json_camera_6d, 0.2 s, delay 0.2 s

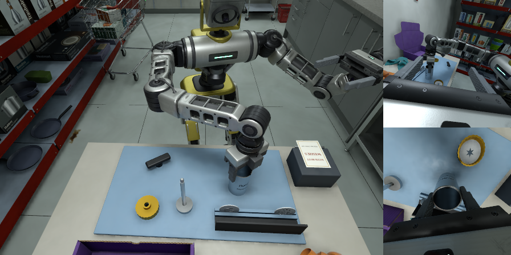R 149 134 648, 2 71 71, 85 -38 36, 59. L 392 -148 598, -96 25 -12, -26 -67 70, 110. Base. Camera 660, -2 -70 -71
{"right": {"position": [0.149, 0.134, 0.648], "rotation": [-0.521, -0.598, 0.609, 0.854, -0.379, 0.357], "gripper": 0.059}, "left": {"position": [0.392, -0.148, 0.598], "rotation": [-0.093, -0.705, -0.704, -0.259, -0.665, 0.700], "gripper": 0.110}, "base": [0.000, 0.000, 0.000]}

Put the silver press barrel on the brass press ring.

{"right": {"position": [0.154, 0.106, 0.645], "rotation": [-0.580, -0.570, 0.582, 0.815, -0.420, 0.400], "gripper": 0.049}, "left": {"position": [0.392, -0.148, 0.598], "rotation": [-0.093, -0.705, -0.704, -0.259, -0.665, 0.700], "gripper": 0.110}, "base": [0.000, 0.000, 0.000]}
